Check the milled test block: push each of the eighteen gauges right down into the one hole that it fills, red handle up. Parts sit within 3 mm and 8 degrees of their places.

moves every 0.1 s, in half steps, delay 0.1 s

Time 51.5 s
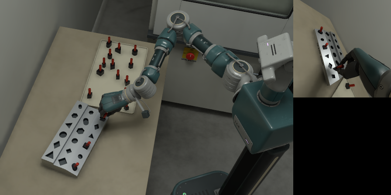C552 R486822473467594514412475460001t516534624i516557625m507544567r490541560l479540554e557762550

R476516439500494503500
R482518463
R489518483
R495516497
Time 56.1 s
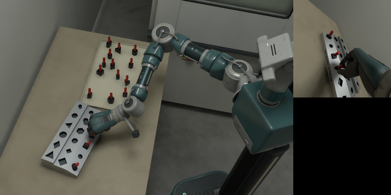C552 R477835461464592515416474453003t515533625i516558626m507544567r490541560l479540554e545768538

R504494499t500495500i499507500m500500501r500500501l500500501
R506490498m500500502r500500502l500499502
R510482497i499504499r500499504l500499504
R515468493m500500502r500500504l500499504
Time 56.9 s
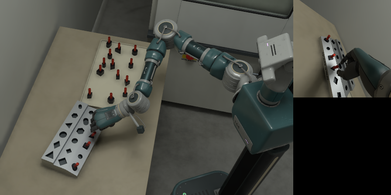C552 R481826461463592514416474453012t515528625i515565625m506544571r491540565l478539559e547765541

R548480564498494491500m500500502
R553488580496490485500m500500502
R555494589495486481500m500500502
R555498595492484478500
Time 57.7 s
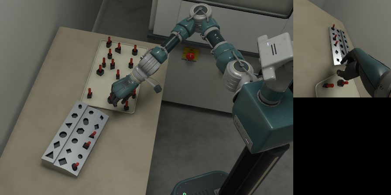C552 R503823495484599503420490440012t515528625i515565625m506543574r491540566l478539559e583761565

R551508593496486480500e581506516
R547508583497488484500e569506511
R543508571498492488500e558502507
R534508557499494493500e544506503
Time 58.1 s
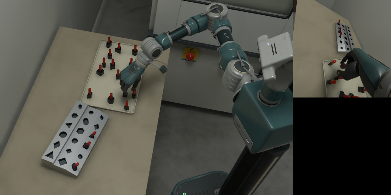C552 R513825513496600500425497434012t515528625i515565625m506543574r491540566l478539559e600762569

R526508544e535504502
R516510526
R509514511500500497500
R504512502
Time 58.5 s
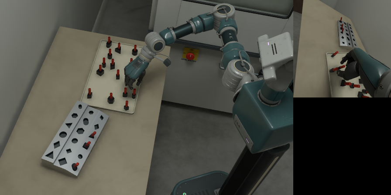C552 R518827522498600499426498432012t515528625i515565625m506543574r491540566l478539559e609762570

R500508497
hold
hold
hold
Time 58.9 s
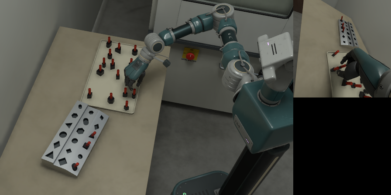C552 R518829522499600499427499432012t515528625i515565625m506543574r491540566l478539559e608762570

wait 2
R502510499501500502500
R503522500
R503532500
R500534500
R500530500
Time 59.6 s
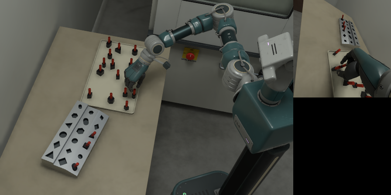C552 R518833522499600500427499432012t515528625i515565625m506543574r491540566l478539559e607762569

R502520499
R503510497
hold
hold
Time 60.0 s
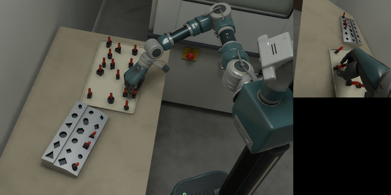C552 R518838522499600500427499432012t515528625i515565625m506543574r491540566l478539559e605762569

hold
hold
hold
R500498497
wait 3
Rt500506499i500496500
hold
Rt500506500i500496500
Rt500504500i500495500
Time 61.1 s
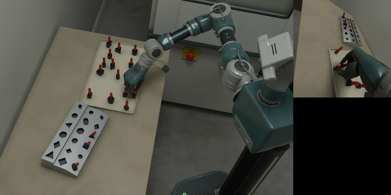C552 R517837522499600500427499432005t515532624i515562625m506543574r491540566l478539559e605762569

Rt500503500
Rt500504500i500495500
Rt500501500i500499500
Rt501505498i501495498m500500499r499500499
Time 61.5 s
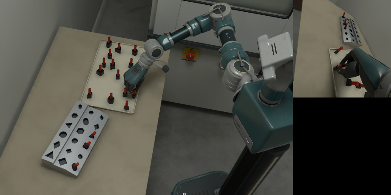C552 R517837522499600500427499432002t515535625i516559626m506543574r491540566l478539559e605762569

R500496497m500500497r500500497l501501498
R500492497t501507498i501494498
R500482497m500500497r500500497l501500497
R503474497t500506499m500500497r500500497l500500498
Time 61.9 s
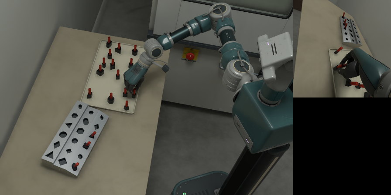C552 R517837522499600500427499432001t515535624i516558625m507544571r490540563l479540557e605762569

R502462493500502500500m500500497l500500498
R497450487
R489442470500504503500m500500498r500501499l500501499e497504500
R480438447498510504500e480506498
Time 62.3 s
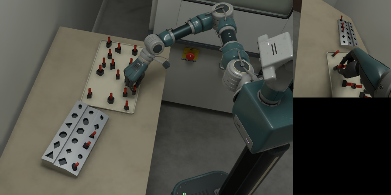C552 R517828520499600500426499433001t515536624i516558625m507544568r490540561l479540555e607761570

R470442426498516507500
R463452411498520510500
R461466402497522513500
R459474397497522515500
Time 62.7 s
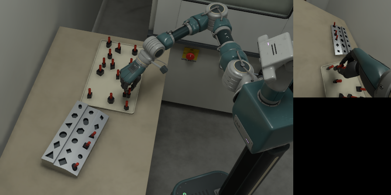C552 R510817505493600499419494442001t515536624i516558625m507544567r490541560l479541554e600761569

R459480397499524514500
R459484397499524514500
R458486395499524514500
R458490395499524514500
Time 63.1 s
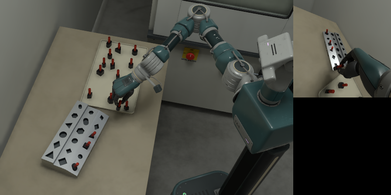C552 R501814484483599500411485456001t515536624i516558625m507544567r490541560l479541554e580761564

R458492395499524514500
R459496397500524516500e385498416
R457498398501524514500e389496402
R455500398501524514500
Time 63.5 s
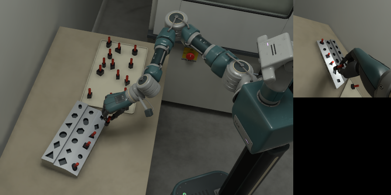C552 R491813463474597503407476472001t515536624i516558625m507544567r490541560l479541554e556761550

R453508399503524513500
R451520403503524513500
R451530416505520512500
R455540433502514509500e460522411
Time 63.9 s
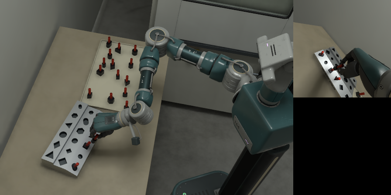C552 R480815443467594510406468487001t515536624i516558625m507544567r490541560l479541554e536763526

R463544458502508506500
R472546479
R482540497
R490528500498500501500
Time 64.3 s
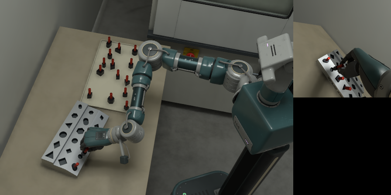C552 R472825435465593513406466491001t515536624i516558625m507544567r490541560l479541554e530767511

R496514501
R500508500
R500504500
hold
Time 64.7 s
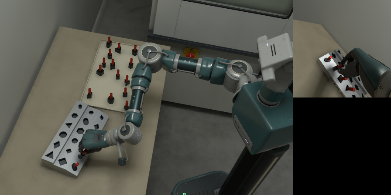C552 R471828436465593512407465492001t515536624i516558625m507544567r490541560l479541554e530770510

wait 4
R503498500
hold
R504498502
hold
hold
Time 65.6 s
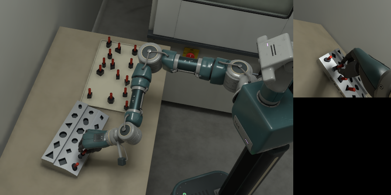C552 R470828436465593512407465492001t515536624i516558625m507544567r490541560l479541554e530770511

hold
R502504499501500502500
R500510500504500502500
R498512501
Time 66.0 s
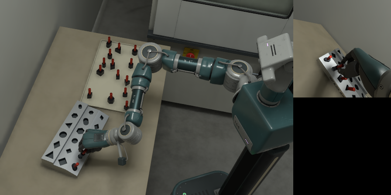C552 R470828436464593512407465492001t515536624i516558625m507544567r490541560l479541554e530770511

R498510501501498502500
R498510501
R498512501
R498510501
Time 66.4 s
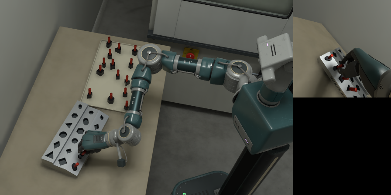C552 R470831436463592513407465490001t515536624i516558625m507544567r490541560l479541554e530771510

R498510501
hold
Rt502506498
hold
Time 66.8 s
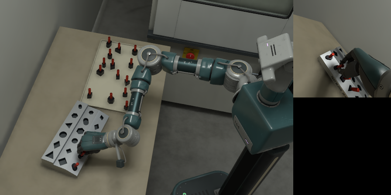C552 R469833437464592514407465490001t515536624i516558625m507544567r490541560l479541554e530773510

hold
hold
R500504500e498498494
R497510500
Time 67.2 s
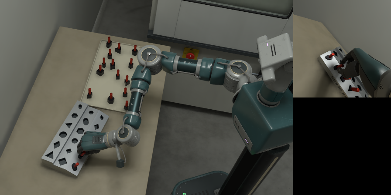C552 R469833437463592513407464490000t516536624i516558625m507544567r490541560l479541554e530773510

R497510500
R500506500t500506499
hold
hold
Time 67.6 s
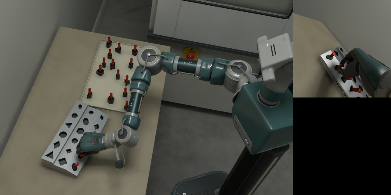C552 R468835437463592513407464490000t516536624i516558625m507544567r490541560l479541554e530773510

hold
Rt499504499i500496499
R502498499t500501500i500499500
Rt500499500i500501500
Rt500499500i500501500
R504498499t501498500i500502500
R504496499t501498500i500503500
R506490498t500494500i499506500m500500501r500500501l500500501
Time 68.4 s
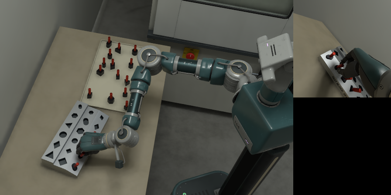C552 R468835437464592514407465491003t516534625i516560626m507544567r490541560l479541554e530773510

R509480495m500499503r500500502l500499502
R515468493i499503500m500499504r500499504l500498503
R517458496m500499504r500500504l501498503
R518458509r500500502
